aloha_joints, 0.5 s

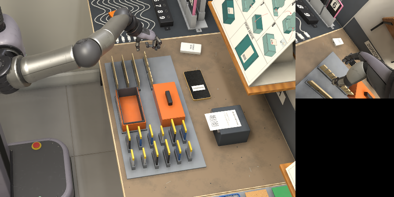R joints 111 12 65 83 76 61 -102, 586 57 110, 0 0 -100, 100 -1 0, 56, tips 13 4 105, 20 72 106, 5 75 105, -9 34 55. Torso joints 697. Base. Camera 280 -1317 1433, 15 64 -76, 98 -19 3
[1.941, 0.214, 1.126, 1.447, 1.331, 1.058, -1.776, 0.70, 0.013, 0.004, 0.105, 0.020, 0.072, 0.106, 0.005, 0.075, 0.105, -0.009, 0.034, 0.055, 0.697, 0.000, 0.000, 0.000]

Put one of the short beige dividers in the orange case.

[1.869, 0.194, 1.068, 1.450, 1.243, 0.998, -1.692, 0.22, 0.013, 0.024, 0.105, 0.020, 0.055, 0.106, 0.005, 0.052, 0.105, -0.009, 0.034, 0.055, 0.697, 0.000, 0.000, 0.000]
